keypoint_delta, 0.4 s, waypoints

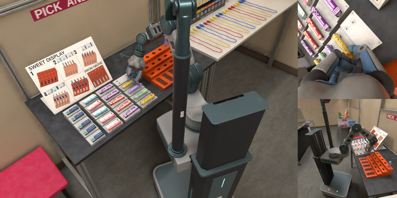R -162 967 1121, -35 88 -33, 64 48 60, 0, tips 0 23 126, 17 0 161, 0 -17 94, -18 0 161. Base. Camera 1875, -4 71 70, 100 6 0

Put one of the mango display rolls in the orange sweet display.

R499490500497497497503501502t500506493i483500492m500494501r516500493 B500500500
